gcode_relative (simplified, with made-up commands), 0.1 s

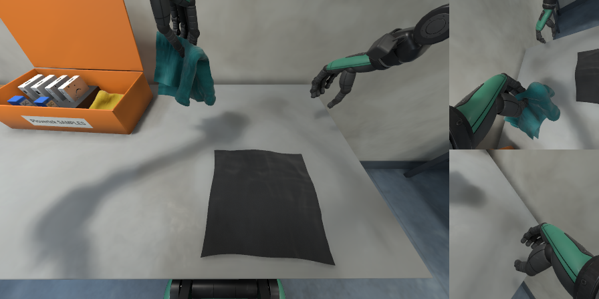R 584 -293 102, -2 -1 -100, 90 43 -2, 42, tips 15 18 124, 21 75 125, 4 75 125, -13 75 121, -28 78 109. L 554 89 237, 0 1 -100, -61 79 1, 0, tips 15 -48 120, 20 -60 125, 3 -56 125, -13 -53 122, -28 -55 110. Base. Head 0 38. Camera 198 0 368, 60 0 -80, 0 -100 0

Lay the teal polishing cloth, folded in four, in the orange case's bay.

T1 G91 G1 X0.0 Y0.0 Z0.0 A0.0 B0.0 C0.0 S42.1
T2 G91 G1 X0.8 Y14.0 Z2.6 A0.0 B-0.1 C1.9 S0.0
